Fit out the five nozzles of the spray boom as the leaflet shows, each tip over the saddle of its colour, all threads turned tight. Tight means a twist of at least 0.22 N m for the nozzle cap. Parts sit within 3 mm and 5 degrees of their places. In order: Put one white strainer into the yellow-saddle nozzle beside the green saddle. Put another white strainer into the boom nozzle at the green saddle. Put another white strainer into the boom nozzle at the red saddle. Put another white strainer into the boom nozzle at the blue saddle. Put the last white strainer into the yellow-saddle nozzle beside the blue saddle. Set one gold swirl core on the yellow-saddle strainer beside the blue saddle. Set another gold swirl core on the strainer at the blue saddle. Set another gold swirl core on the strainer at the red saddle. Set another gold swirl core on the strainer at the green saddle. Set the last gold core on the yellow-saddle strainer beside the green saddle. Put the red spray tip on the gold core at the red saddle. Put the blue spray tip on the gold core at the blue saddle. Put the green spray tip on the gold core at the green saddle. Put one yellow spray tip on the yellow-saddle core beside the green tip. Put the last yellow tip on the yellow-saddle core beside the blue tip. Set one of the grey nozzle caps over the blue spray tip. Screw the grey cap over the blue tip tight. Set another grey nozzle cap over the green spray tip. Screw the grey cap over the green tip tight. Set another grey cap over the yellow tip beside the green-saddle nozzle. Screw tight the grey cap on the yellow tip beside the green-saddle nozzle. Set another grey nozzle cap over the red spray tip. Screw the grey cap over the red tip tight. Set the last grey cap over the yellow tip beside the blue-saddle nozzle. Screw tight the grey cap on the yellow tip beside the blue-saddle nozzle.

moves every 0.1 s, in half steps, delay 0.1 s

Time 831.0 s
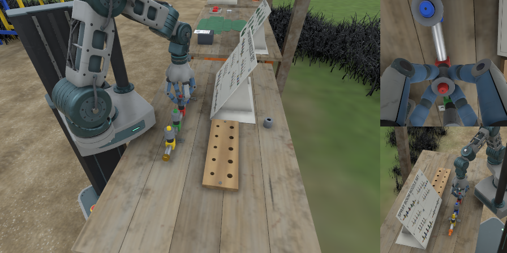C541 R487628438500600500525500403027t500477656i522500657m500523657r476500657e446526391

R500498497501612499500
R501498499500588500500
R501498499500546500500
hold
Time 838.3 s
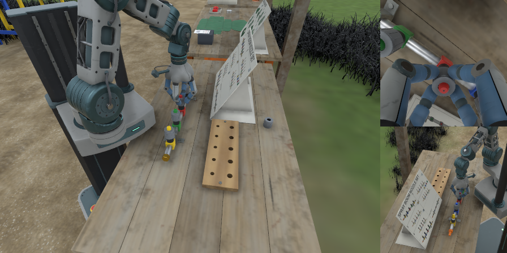C541 R487628438500600500547500588027t500477657i522500657m500524658r476500657e449523391

R504498499500612500500
R504500499500612500500
R504500499499614499500
R504500499500614500500
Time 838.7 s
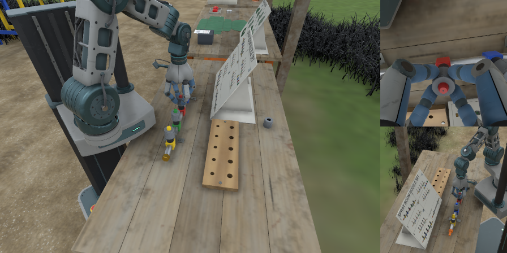C541 R487628438500600500596500528027t500477657i522500657m500524658r476500657e448524391

R504500499500612500500
R503500497501612499500
R503500497499612499500
R503500497500612500500
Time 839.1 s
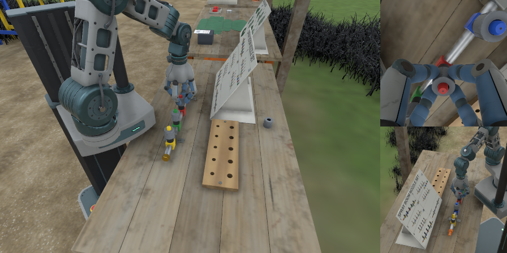C541 R487628438500600500587500450027t500477657i522500657m500524658r476500657e448525391

R503500497500612500500e490508498
R503500497500612500500
R502500496499612499500
R500500497500612500500
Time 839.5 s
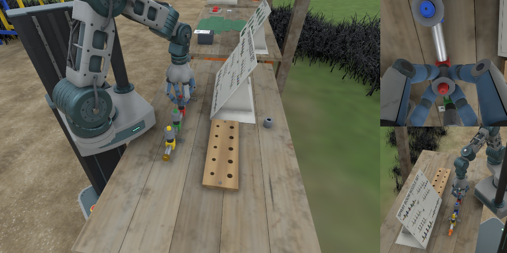C541 R487628438500600500525500403027t500477657i522500657m500524658r476500658e446526391

R500500497500606500500
R500500497500568500500
hold
R500498497500504500500
